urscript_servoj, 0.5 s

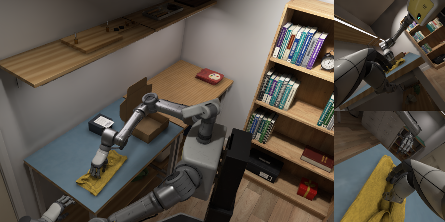R joints 70 38 -81 108 71 -43 5, 575 49 798, 0 0 -100, 17 99 0, 34, tips 14 25 134, 25 75 135, 6 76 135, -12 76 132. L joints 46 45 -29 41 140 -105 -100, 614 313 792, -12 -73 -67, 11 66 -74, 48, tips 13 -19 134, 25 -83 135, 6 -83 135, -12 -83 132. Torso joints 647. Base. Camera -13 1072 2161, 19 -78 -60, -95 -31 10
servoj([1.2288, 0.6675, -1.4164, 1.8775, 1.2406, -0.7446, 0.0944]) # right
rq_move(171) # right
set_thumb([0.014, 0.025, 0.134]) # right
set_index([0.025, 0.075, 0.135]) # right
set_middle([0.006, 0.076, 0.135]) # right
set_ring([-0.012, 0.076, 0.132]) # right
servoj([0.8005, 0.7827, -0.5148, 0.7080, 2.4411, -1.8358, -1.7434]) # left
rq_move(137) # left
set_thumb([0.013, -0.019, 0.134]) # left
set_index([0.025, -0.083, 0.135]) # left
set_middle([0.006, -0.083, 0.135]) # left
set_ring([-0.012, -0.083, 0.132]) # left
set_torso([0.647])
set_base([0.000, 0.000, 0.0000])

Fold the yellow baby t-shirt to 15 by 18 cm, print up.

servoj([1.2312, 0.6518, -1.4182, 1.8642, 1.2372, -0.7489, 0.0987]) # right
rq_move(170) # right
set_thumb([0.015, 0.026, 0.134]) # right
set_index([0.026, 0.077, 0.135]) # right
servoj([0.7987, 0.7840, -0.5145, 0.7113, 2.4423, -1.8343, -1.7421]) # left
rq_move(136) # left
set_base([0.000, 0.000, 0.0003])
